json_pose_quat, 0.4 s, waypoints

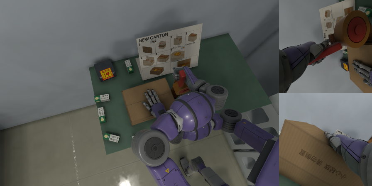R 528 121 135, 46 6 -88, 89 -4 46, 30, tips 57 104 74, 27 144 96, 4 154 101, -18 146 96. L 572 29 358, 49 69 -53, -79 61 5, 0, tips 65 -96 79, 22 -45 80, 5 -42 73, -12 -44 68. Base. Camera 351 280 987, 32 -15 -94, -41 -91 0
{"right": {"position": [0.528, 0.121, 0.135], "rotation": [0.144, 0.695, 0.677, 0.194], "gripper": 0.030, "thumb": [0.057, 0.104, 0.074], "index": [0.027, 0.144, 0.096], "middle": [0.004, 0.154, 0.101], "ring": [-0.018, 0.146, 0.096]}, "left": {"position": [0.572, 0.029, 0.358], "rotation": [0.423, -0.378, 0.790, 0.233], "gripper": 0.000, "thumb": [0.065, -0.096, 0.079], "index": [0.022, -0.045, 0.080], "middle": [0.005, -0.042, 0.073], "ring": [-0.012, -0.044, 0.068]}, "base": [0.000, 0.000, 0.000]}

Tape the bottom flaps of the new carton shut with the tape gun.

{"right": {"position": [0.526, 0.121, 0.126], "rotation": [0.136, 0.698, 0.679, 0.183], "gripper": 0.029, "thumb": [0.057, 0.103, 0.075], "index": [0.027, 0.143, 0.097], "middle": [0.004, 0.150, 0.105], "ring": [-0.018, 0.137, 0.106]}, "left": {"position": [0.573, 0.046, 0.372], "rotation": [0.419, -0.380, 0.791, 0.232], "thumb": [0.065, -0.096, 0.080], "index": [0.022, -0.043, 0.075], "middle": [0.005, -0.044, 0.068], "ring": [-0.012, -0.045, 0.064]}}
